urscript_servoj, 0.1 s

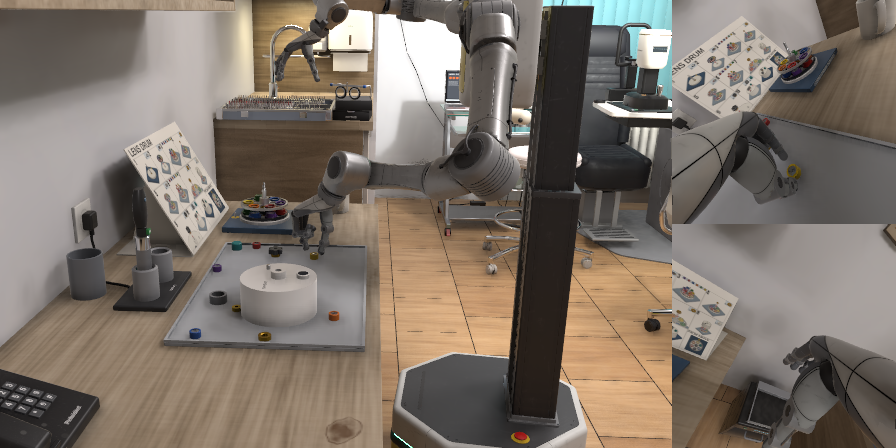R joints 71 77 -61 105 -113 69 -126, 633 -296 380, 0 0 -100, 100 -8 0, 104, tips 9 -10 133, 25 112 135, 7 113 135, -11 113 131. L joints -4 54 -37 121 21 -47 28, 451 300 40, 0 0 -100, -90 43 0, 16, tips 15 -28 134, 16 -74 136, 7 -47 80, -11 -43 71. Torso joints 808. Base. Camera 118 1794 574, 18 -94 -30, -98 -19 1
servoj([1.2329, 1.3359, -1.0563, 1.8397, -1.9758, 1.2070, -2.1940]) # right
rq_move(0) # right
set_thumb([0.009, -0.010, 0.133]) # right
set_index([0.025, 0.112, 0.135]) # right
set_middle([0.007, 0.113, 0.135]) # right
set_ring([-0.011, 0.113, 0.131]) # right
servoj([-0.0671, 0.9354, -0.6439, 2.1096, 0.3740, -0.8185, 0.4842]) # left
rq_move(216) # left
set_thumb([0.015, -0.028, 0.134]) # left
set_index([0.016, -0.074, 0.136]) # left
set_middle([0.007, -0.047, 0.080]) # left
set_ring([-0.011, -0.043, 0.071]) # left
set_torso([0.808])
set_base([0.000, 0.000, 0.0000])

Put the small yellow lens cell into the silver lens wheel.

servoj([-0.0707, 0.9175, -0.6508, 2.0808, 0.3610, -0.7981, 0.4743]) # left
rq_move(228) # left
set_thumb([0.016, -0.033, 0.134]) # left
set_index([0.016, -0.070, 0.136]) # left
set_middle([0.006, -0.047, 0.080]) # left
set_ring([-0.011, -0.044, 0.071]) # left
